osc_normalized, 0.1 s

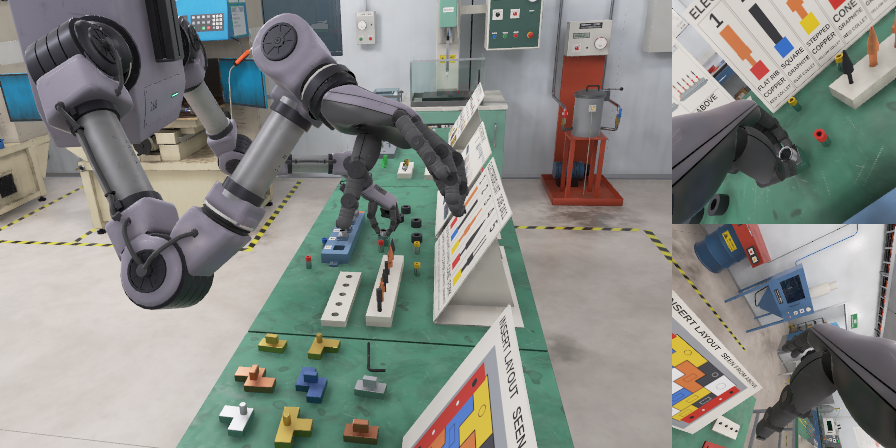R 483 -506 468, 2 -57 -82, 96 -23 19, 96, tips 15 -12 123, 26 105 124, 5 106 125, -16 106 122, -40 102 103. L 509 442 46, 0 0 -100, -97 26 0, 15, tips 15 -31 124, 22 -62 125, 5 -60 125, -11 -40 63, -27 -38 57. Base. Camera 444 -1020 666, -5 93 -38, 100 3 -6

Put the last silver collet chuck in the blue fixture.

[0.000, 0.000, 0.000, 0.000, 0.000, 0.000, -1.00, 0.000, 0.000, 0.000, 0.000, 0.000, 0.000, 0.000, 0.000, 0.000, 0.000, 0.000, 0.000, 0.000, 0.000, 0.000, 0.000, 0.000, 0.000, 0.000, 0.000, 0.000, 0.99, 0.000, 0.000, 0.000, -0.001, 0.009, -0.005, 0.000, 0.000, 0.000, 0.000, 0.000, 0.000, 0.000, 0.000, -0.007, 0.000, 0.000, 0.000]
